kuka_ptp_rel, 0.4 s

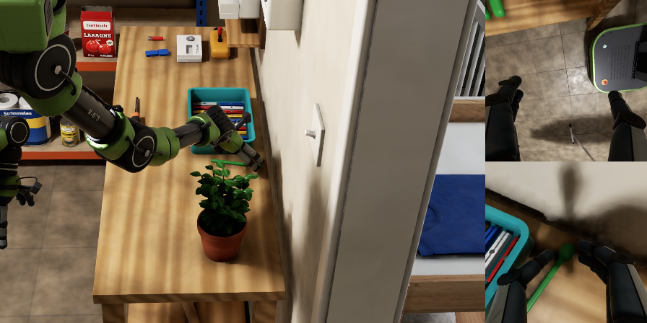R joints 39 30 44 30 -36 78, 602 -666 24, 16 -61 -78, -88 -45 17, 36, tips 0 -27 146, 12 26 147, -12 26 147. L joints -37 18 64 18 -115 26, 409 -73 -10, 3 -6 -100, -97 23 -5, 126, tips 0 75 145, 12 -74 147, -12 -74 147. Torso joints 682. Camera -1097 -466 1335, 79 -8 -61, -7 -100 5

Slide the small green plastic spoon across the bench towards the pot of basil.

R: PTP_REL {A1 0.02, A2 0.23, A3 -0.37, A4 0.12, A5 0.08, A6 -0.14}
R: GRIP(35.9)
L: PTP_REL {A1 -0.01, A2 0.14, A3 -0.24, A4 -0.01, A5 0.05, A6 0.00}
